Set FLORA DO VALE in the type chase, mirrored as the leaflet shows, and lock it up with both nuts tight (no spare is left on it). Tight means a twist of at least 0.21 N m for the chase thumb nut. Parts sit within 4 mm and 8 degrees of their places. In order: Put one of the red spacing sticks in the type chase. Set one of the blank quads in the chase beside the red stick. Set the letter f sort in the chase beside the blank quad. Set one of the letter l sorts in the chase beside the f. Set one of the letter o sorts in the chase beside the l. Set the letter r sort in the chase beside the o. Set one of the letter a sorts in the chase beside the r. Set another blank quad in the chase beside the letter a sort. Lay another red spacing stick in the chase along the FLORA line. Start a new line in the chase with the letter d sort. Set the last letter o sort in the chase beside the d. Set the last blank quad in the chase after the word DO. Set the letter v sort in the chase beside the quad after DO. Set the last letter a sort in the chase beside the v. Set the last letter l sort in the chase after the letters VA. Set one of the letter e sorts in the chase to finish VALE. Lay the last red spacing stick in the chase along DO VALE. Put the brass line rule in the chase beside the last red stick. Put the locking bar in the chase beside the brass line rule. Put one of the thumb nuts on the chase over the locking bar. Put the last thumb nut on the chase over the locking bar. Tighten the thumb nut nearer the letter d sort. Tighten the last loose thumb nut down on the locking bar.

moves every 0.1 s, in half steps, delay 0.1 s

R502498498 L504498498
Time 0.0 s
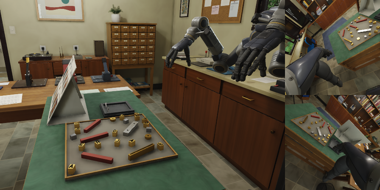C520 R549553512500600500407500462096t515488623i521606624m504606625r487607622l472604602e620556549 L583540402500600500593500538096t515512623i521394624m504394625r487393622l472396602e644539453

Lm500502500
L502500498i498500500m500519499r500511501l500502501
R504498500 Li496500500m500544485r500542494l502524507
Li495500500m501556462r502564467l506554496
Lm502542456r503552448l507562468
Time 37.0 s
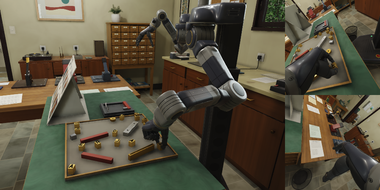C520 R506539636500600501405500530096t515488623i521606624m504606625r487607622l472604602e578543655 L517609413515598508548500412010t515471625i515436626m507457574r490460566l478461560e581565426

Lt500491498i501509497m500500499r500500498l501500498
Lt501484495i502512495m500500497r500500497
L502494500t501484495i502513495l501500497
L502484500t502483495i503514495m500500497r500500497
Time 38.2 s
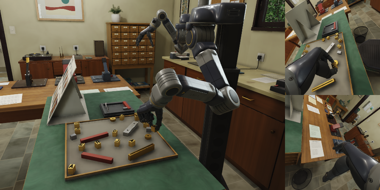C520 R506539636500600501405500530096t515488623i521606624m504606625r487607622l472604602e578543655 L511597429515598509567496426007t515470624i515438625m507456566r490459558l479460553e579575436

L443498625497444495500e461560610
L443496625497444495500e445554625
L445498625497444493500r499499499l500499499e455538617
L448500624498444491500
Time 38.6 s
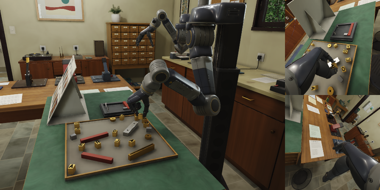C520 R506539636500600501405500530096t515488623i521606624m504606625r487607622l472604602e578543655 L499597453515598512589492455008t515470624i515438625m507455563r490459557l478459551e570589460

L449500616497448493500
L454498604499452496500
L456502597501454494500
L456514597501454494500
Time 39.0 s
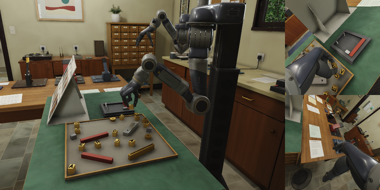C520 R506539636500600500405500530096t515488623i521606624m504606625r487607622l472604602e578543655 L486597483515597517599485499008t515470624i515438625m507455563r490458556l478458551e565591468

L456524595501456496500
L470518569502468498500
L485506538502482498500
L495498513
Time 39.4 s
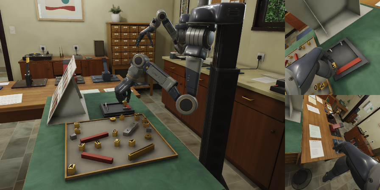C520 R506539636500600500405500530096t515488623i521606624m504606625r487607622l472604602e579543655 L477601502513597521594481528008t515470624i515438625m507455563r490458556l478458551e550588461

hold
hold
hold
L502500498
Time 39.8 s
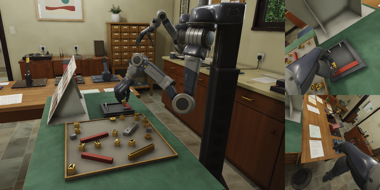C520 R506539636500600500405500530096t515488623i521606624m504606625r487607622l472604602e579543655 L476601504513597522593481531008t515470624i515438625m507455563r490458556l478458551e548587460

hold
L502504498
L503512497500500502500e514502501
L503518497
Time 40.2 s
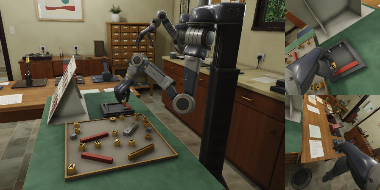C520 R506539636500600500405500530096t515488623i521606624m504606625r487607622l472604602e579543655 L476601504512597522593481531008t515470624i515438625m507455563r490458556l478458551e548588461

L502516498502502502500
L503512497
L503504495500500502500
L503506495
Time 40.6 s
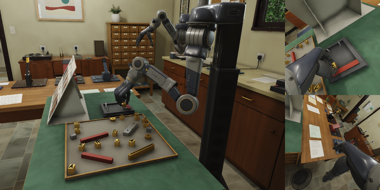C520 R506539636500600500405500530096t515488623i521606624m504606625r487607622l472604602e579543655 L476605504511597523594482530008t515470624i515438625m507455563r490458556l478458551e553589462

L503514497
L502516498
L502508498
L502502498
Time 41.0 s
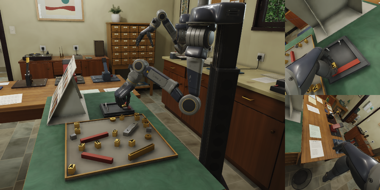C520 R506539636500600500405500530096t515488623i521606624m504606625r487607622l472604602e579543655 L476607503511597522594483530008t515470624i515438625m507455563r490458556l478458551e556590465

hold
hold
L503502497t500492498i501508498
Lt499500500i500501500
Lt500502500i500499500
